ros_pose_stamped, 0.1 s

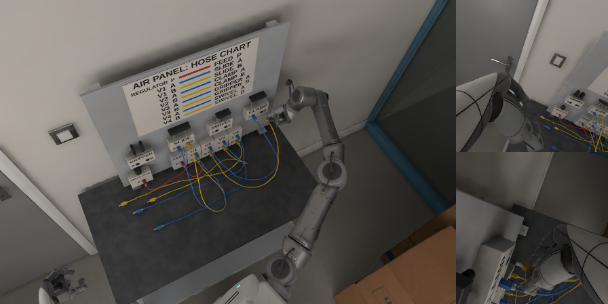R 596 -662 214, 50 68 -53, -16 -53 -83, 0, tips 18 40 123, 19 62 124, 7 49 68, -11 47 60. L 463 277 449, 15 -79 -59, -97 -24 8, 13, tips 16 -30 122, 18 -72 123, 7 -47 80, -11 -43 71. Base. Camera 10 137 1598, 36 -35 -87, -67 -75 2
right_pose: {position: {x: 0.5961, y: -0.6624, z: 0.2144}, orientation: {x: -0.853, y: 0.193, z: -0.194, w: 0.443}}
right_gripper: {position: 0.0000}
right_thumb: {thumb_x: 0.0179, thumb_y: 0.0401, thumb_z: 0.1227}
right_index: {index_x: 0.0188, index_y: 0.0620, index_z: 0.1235}
right_middle: {middle_x: 0.0070, middle_y: 0.0490, middle_z: 0.0677}
right_ring: {ring_x: -0.0107, ring_y: 0.0470, ring_z: 0.0596}
left_pose: {position: {x: 0.4626, y: 0.2766, z: 0.4489}, orientation: {x: 0.712, y: -0.536, z: 0.334, w: 0.307}}
left_gripper: {position: 0.0131}
left_thumb: {thumb_x: 0.0162, thumb_y: -0.0299, thumb_z: 0.1225}
left_index: {index_x: 0.0181, index_y: -0.0716, index_z: 0.1234}
left_middle: {middle_x: 0.0070, middle_y: -0.0468, middle_z: 0.0798}
left_ring: {ring_x: -0.0109, ring_y: -0.0434, ring_z: 0.0710}
base: {forward: 0.0000, left: 0.0000, turn_left: 0.000}

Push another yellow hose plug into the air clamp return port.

right_pose: {position: {x: 0.5972, y: -0.6621, z: 0.2147}, orientation: {x: -0.854, y: 0.193, z: -0.194, w: 0.443}}
right_gripper: {position: 0.0004}
right_thumb: {thumb_x: 0.0180, thumb_y: 0.0484, thumb_z: 0.1192}
right_index: {index_x: 0.0198, index_y: 0.0545, index_z: 0.1199}
right_middle: {middle_x: 0.0070, middle_y: 0.0485, middle_z: 0.0679}
right_ring: {ring_x: -0.0108, ring_y: 0.0470, ring_z: 0.0595}
left_pose: {position: {x: 0.4627, y: 0.2765, z: 0.4489}, orientation: {x: 0.712, y: -0.536, z: 0.334, w: 0.307}}
left_gripper: {position: 0.0130}
left_thumb: {thumb_x: 0.0165, thumb_y: -0.0298, thumb_z: 0.1225}
left_middle: {middle_x: 0.0070, middle_y: -0.0469, middle_z: 0.0793}
left_ring: {ring_x: -0.0110, ring_y: -0.0442, ring_z: 0.0705}
base: {forward: 0.0001, left: -0.0001, turn_left: 0.000}
